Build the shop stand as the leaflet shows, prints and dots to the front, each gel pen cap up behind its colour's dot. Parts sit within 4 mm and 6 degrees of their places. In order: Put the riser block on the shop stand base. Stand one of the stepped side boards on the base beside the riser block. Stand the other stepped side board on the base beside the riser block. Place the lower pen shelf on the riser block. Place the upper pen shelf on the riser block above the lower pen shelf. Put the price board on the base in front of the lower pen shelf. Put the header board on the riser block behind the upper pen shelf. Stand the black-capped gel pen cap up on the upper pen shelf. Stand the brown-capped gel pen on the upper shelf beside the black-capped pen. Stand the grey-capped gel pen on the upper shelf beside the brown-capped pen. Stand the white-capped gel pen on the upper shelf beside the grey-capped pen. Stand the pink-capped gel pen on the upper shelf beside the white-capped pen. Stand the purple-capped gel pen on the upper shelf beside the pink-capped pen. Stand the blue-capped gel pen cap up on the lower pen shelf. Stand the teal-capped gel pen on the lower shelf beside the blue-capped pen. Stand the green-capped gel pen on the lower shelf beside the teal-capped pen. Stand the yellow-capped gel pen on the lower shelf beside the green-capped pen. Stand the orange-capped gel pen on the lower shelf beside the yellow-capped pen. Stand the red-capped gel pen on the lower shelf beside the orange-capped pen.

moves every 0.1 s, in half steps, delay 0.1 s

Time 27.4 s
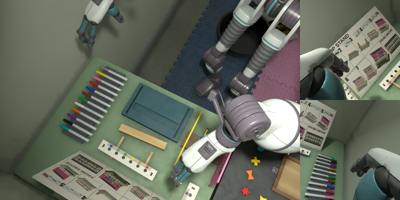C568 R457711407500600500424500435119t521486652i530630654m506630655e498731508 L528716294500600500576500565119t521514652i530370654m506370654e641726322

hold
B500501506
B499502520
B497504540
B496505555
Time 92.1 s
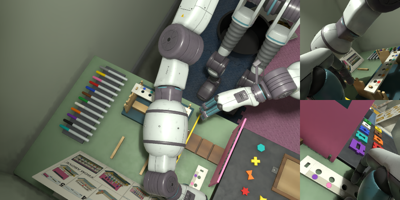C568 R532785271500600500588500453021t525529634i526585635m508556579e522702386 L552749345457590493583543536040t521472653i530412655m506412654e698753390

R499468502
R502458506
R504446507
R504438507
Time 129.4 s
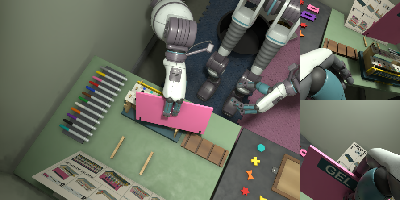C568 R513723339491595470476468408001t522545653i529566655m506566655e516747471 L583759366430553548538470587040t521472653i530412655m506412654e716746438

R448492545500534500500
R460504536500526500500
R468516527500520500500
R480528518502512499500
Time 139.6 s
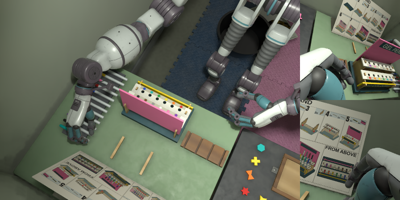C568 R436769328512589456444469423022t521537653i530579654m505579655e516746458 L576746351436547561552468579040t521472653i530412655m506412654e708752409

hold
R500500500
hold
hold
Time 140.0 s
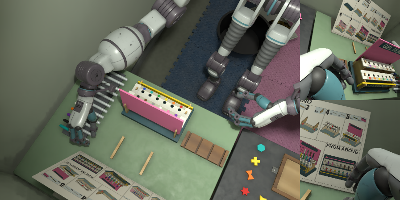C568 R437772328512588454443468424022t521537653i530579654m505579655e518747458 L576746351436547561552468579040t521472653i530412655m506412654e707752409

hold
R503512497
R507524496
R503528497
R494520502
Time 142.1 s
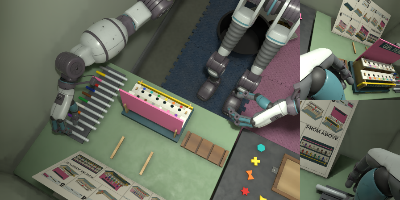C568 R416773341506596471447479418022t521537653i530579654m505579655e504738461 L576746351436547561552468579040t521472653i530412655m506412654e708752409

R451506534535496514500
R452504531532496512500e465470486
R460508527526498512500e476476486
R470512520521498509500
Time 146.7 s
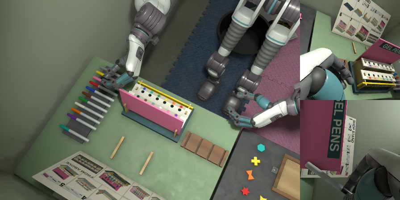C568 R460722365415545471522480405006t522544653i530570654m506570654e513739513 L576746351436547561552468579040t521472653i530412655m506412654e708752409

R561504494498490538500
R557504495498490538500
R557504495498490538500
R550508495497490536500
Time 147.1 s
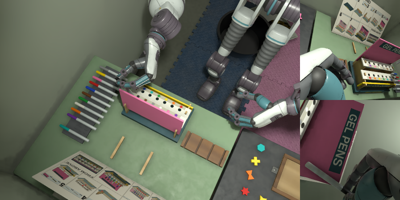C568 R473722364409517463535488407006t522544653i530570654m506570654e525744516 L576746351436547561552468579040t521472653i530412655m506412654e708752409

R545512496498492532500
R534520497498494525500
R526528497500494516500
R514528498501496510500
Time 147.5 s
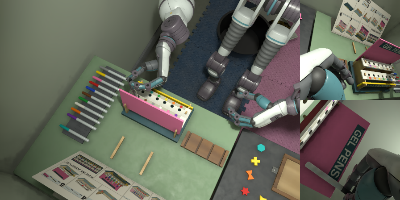C568 R483723363409497458542495409006t522544653i530570654m506570654e537748519 L576746351436547561552468579040t521472653i530412655m506412654e708752409

R504524501
R500516500
hold
hold
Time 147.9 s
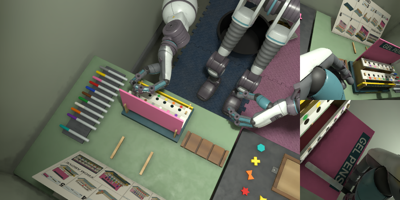C568 R485728362410493457544498410006t522544653i530570654m506570654e543750519 L576746351436547561552468579040t521472653i530412655m506412654e708752409

hold
R498502499504500501500
R498504499509500504500
R498506499509500504500
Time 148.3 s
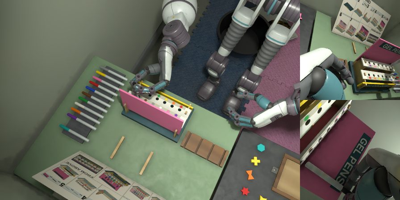C568 R484728362410493457544500410006t522544653i530570654m506570654e542749519 L576746351436547561552468579040t521472653i530412655m506412654e708752409

R498510499507500502500
R499510498
R502510499
R502510499
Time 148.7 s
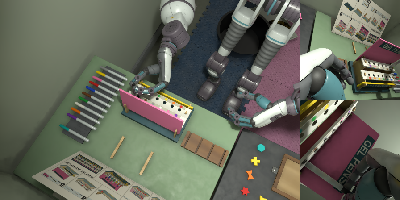C568 R484730362410493456544504410006t522544653i530570654m506570654e537748520 L576746351436547561552468579040t521472653i530412655m506412654e708752409

R500510500
R498508501
R498508501
hold
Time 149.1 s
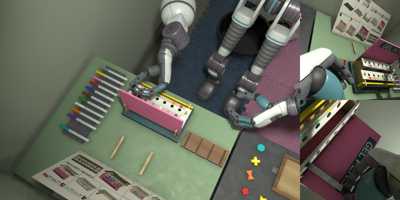C568 R484732362410493456544504410006t522544653i530570654m506570654e539748520 L576746351436547561552468579040t521472653i530412655m506412654e708752409

R500502500
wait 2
R502512501
R502524501
R502536501
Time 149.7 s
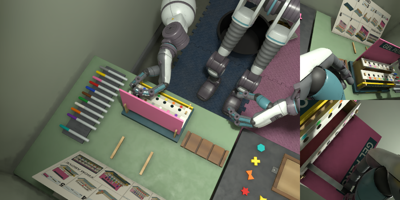C568 R484733362410493456544504410006t522544653i530570654m506570654e540748520 L576746351436547561552468579040t521472653i530412655m506412654e708752409

R500540500
R500544500500502500500
R500540500
R500532500
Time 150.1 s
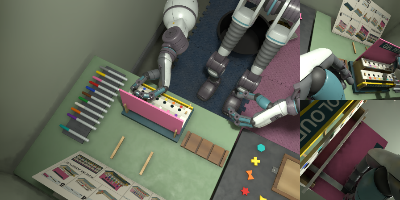C568 R484741362410493457543504410006t522544653i530570654m506570654e548751519 L576746351436547561552468579040t521472653i530412655m506412654e708752409

R500522500
R500512500
R500506500
hold
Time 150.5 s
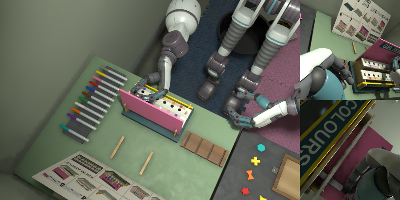C568 R485746362410493457543504410006t522544653i530570654m506570654e554753518 L576746351436547561552468579040t521472653i530412655m506412654e708752409

R500500500
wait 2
Rt502518494i500489496m500494498
Rt501506498i500496499m500498499
Rt500499500i500501500m500501500
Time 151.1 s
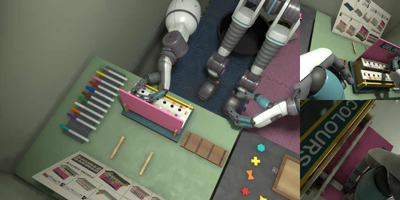C568 R484746362410493457543504410006t522544653i530570654m505570654e553753518 L576746351436547561552468579040t521472653i530412655m506412654e708752409

hold
Ri500501500m500501500
Rt500499500
Rt500497500i500503500m500503500
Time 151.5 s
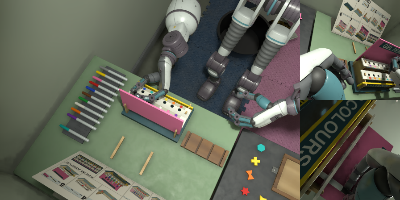C568 R484746362410493457543504410010t522542653i530572655m505572655e553753518 L576746351436547561552468579040t521472653i530412655m506412654e708752409

Rt500494500i500507500m500507500
Ri500506500
R501500502t500498500
R510498506
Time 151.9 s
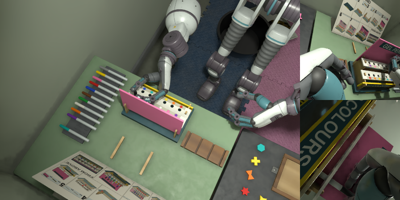C568 R484746362410493457543504410021t521537653i530578655m505578655e553753518 L576746351436547561552468579040t521472653i530412655m506412654e708752409

R522496511
R533492516499500498500
R536486517498502494500
R524480514497504488500
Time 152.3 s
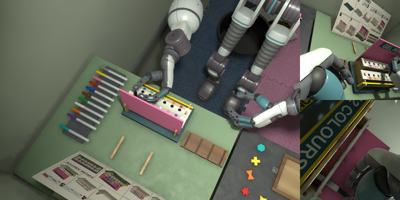C568 R488745364410494457543504410022t521537653i530579655m505579655e556752520 L576746351436547561552468579040t521472653i530412655m506412654e708752409

R506476507495508481500
R487470499493510475500
R478464495492512469500
R476460494493514465500
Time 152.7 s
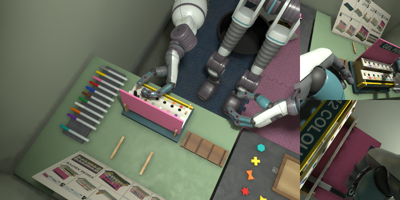C568 R490741366408503461539496408022t522537653i530579655m505579655e556752521 L576746351436547561552468579040t521472653i530412655m506412654e708752409

R476460494492514463500
R474460495492514463500
R472458495490514463500
R472460495490514463500
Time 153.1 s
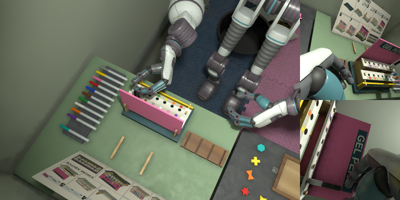C568 R485734365408525469527482405022t522537653i530579655m505579655e550753514 L576746351436547561552468579040t521472653i530412655m506412654e708752409

R472460495492514463500
R471464493492514463500
R469466492492512463500
R469472492490510461500
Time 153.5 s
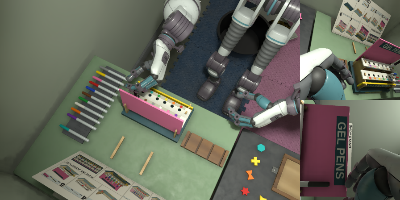C568 R480727365413543475513472405022t522537653i530579655m505579655e545755503 L576746351436547561552468579040t521472653i530412655m506412654e708752409

R467472492490510461500
R466480490490508461500
R466486488492506461500
R463496485490504461500
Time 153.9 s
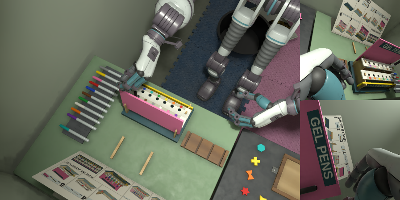C568 R474722363428566476496462407022t521537653i530579655m505579655e540756491 L576746351436547561552468579040t521472653i530412655m506412654e708752409

R460506484488502462500e483498459
R460524484488502462500
R459540486488500462500
R454560491488502462500
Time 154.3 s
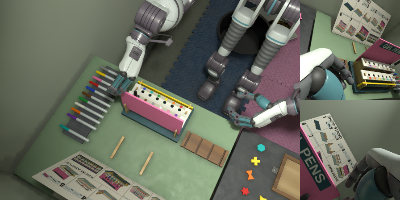C568 R468724360445579472485458410022t521537653i530579655m505579655e535756483 L576746351436547561552468579040t521472653i530412655m506412654e708752409

R451580496490504463500
R453594502491506465500
R456602506492506469500e519504507
R460604506492508471500e522506505
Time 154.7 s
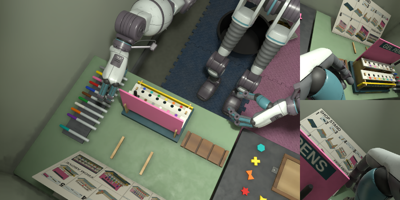C568 R459740358470589466470458414022t521537653i530579655m505579655e535756483 L576746351436547561552468579040t521472653i530412655m506412654e708752409

R466598505493508473500e519506501
R478584504493508475500e514506498
R490568501494506477500e513504494
R497556497494506477500e514504490
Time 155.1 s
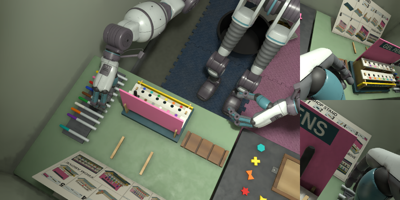C568 R453760359486592463458460418022t521537653i530579655m505579655e538757483 L576746351436547561552468579040t521472653i530412655m506412654e708752409

R503548495494506477500e515504486
R507540494497504480500
R507528496498504484500
R501514498
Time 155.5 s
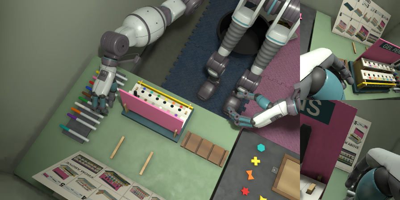C568 R453769358498591459450464421022t521537653i530579655m505579655e541757481 L576746351436547561552468579040t521472653i530412655m506412654e708752409

hold
hold
hold
R504512499
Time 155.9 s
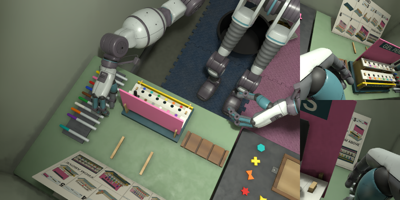C568 R454772358502591459447466422022t521537653i530579655m505579655e542758481 L576746351436547561552468579040t521472653i530412655m506412654e708752409

R508524498
R504528501
R497522503
R482512511
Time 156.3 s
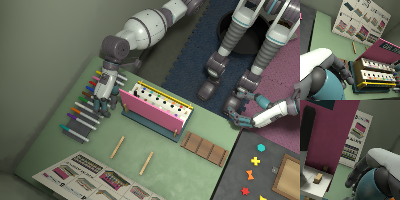C568 R455775357502591459447466422022t521537653i530579655m505579655e543758481 L576746351436547561552468579040t521472653i530412655m506412654e708752409

R471506516
R464500520
R464500520
R467498517e480494503
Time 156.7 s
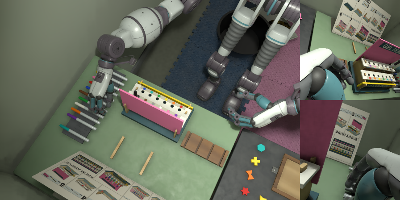C568 R449777361502591459447466422022t522537653i530579655m505579655e539757483 L576746351436547561552468579040t521472653i530412655m506412654e708752409

R471498516
R482498509
R489492505
R491482505502500499500
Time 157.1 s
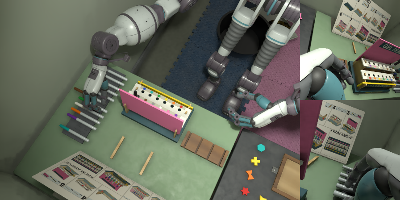C568 R444777363502591459447466422022t522537653i530579655m505579655e536756484 L576746351436547561552468579040t521472653i530412655m506412654e708752409

R486472510504500501500
R474476517511498503500
R462490527520498505500
R447500535528498505500
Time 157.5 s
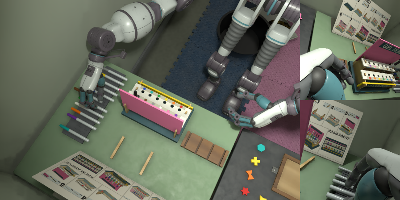C568 R440772366501593464448470420022t522537653i530579655m505579655e532754485 L576746351436547561552468579040t521472653i530412655m506412654e708752409

R440506541533498508500e436472500
R437506544536498509500
R439510543537498507500
R446508537533498506500
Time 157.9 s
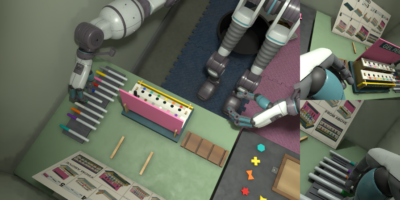C568 R428774376497599486450486414022t522537653i530579655m505579655e520749486 L576746351436547561552468579040t521472653i530412655m506412654e708752409

R456510530526498505500
R472518520518500506500
R482524511509500504500
R493528504
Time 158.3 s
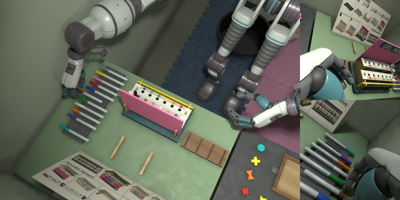C568 R420777382494600502451499413022t522537653i530579655m505579655e510744486 L576746351436547561552468579040t521472653i530412655m506412654e708752409

R499524502
R500516500
hold
R500500500
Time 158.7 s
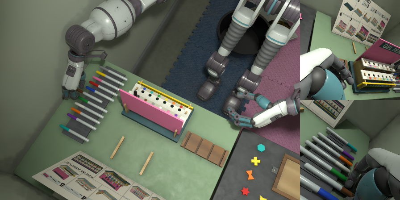C568 R420781382493600503451499413022t522537653i530579655m505579655e511744486 L576746351436547561552468579040t521472653i530412655m506412654e708752409

hold
hold
R500500500502500499500t500504500i500497500m500496500
R500502500t500506500i500495500m500494500
Ri500495500
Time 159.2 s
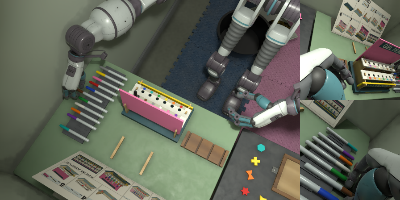C568 R420781382493600503451499413020t522537653i530578655m505578655e511744486 L576746351436547561552468579040t521472653i530412655m506412654e708752409

Rt500505500i500495500m500494500
Rt500504500i500495500m500494500
Rt499500500i500495500m500499500
Rt500505499i500497499m501498499
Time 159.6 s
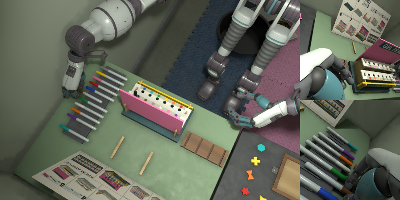C568 R420781382494600503451500413009t522542654i530572655m505571656e510744486 L576746351436547561552468579040t521472653i530412655m506412654e708752409

Rt501515495i499493497m501495497
Rt502523492i499488495m501492496
R500498500t503524491i499486494m500491496
R500488500i500485494
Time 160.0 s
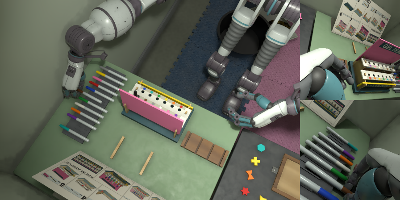C568 R420781382494600503451500413006t522544653i529571655m506571655e511744486 L576746351436547561552468579040t521472653i530412655m506412654e708752409

R502476499
R502464501499500502500
R508458506499498504500
R519454516497496513500e514506527
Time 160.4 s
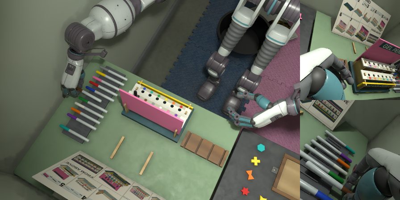C568 R420777382493600503451499413006t522545653i530571654m505571655e510743486 L576746351436547561552468579040t521472653i530412655m506412654e708752409

R531452523495492520500e529512546
R546450531493488527500
R550444534492486533500
R557446528495486535500
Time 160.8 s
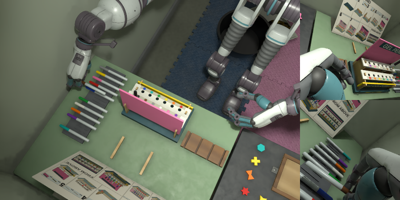C568 R426765387477597498458489410006t522545653i530571654m505571655e515745495 L576746351436547561552468579040t521472653i530412655m506412654e708752409

R558450518497484536500
R559452505497484536500
R563456496500484537500
R565456489502484537500
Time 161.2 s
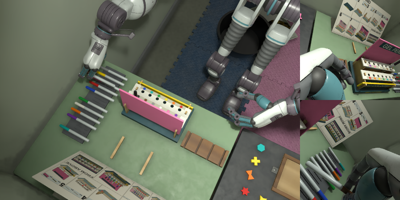C568 R437755390454588493472477407006t522545653i530571654m505571655e524746509 L576746351436547561552468579040t521472653i530412655m506412654e708752409

R566458483503482536500
R567460478503482536500
R566462474503482536500e530508513
R565462472503482534500e531508506
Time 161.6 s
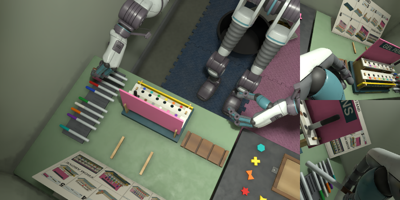C568 R449745386433574488490475404006t522545653i530571654m505571655e530747515 L576746351436547561552468579040t521472653i530412655m506412654e708752409

R564462468505484536500e524506506
R566462468505484536500e519504503
R567466466505484536500
R565468466505482536500
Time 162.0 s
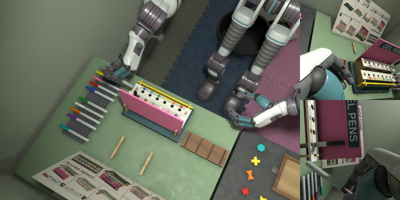C568 R460738380420558483505477403006t522545653i530571654m505571655e536748516 L576746351436547561552468579040t521472653i530412655m506412654e708752409

R564466467503482536500
R562466467503482536500
R561468465503484536500
R559468466503484536500
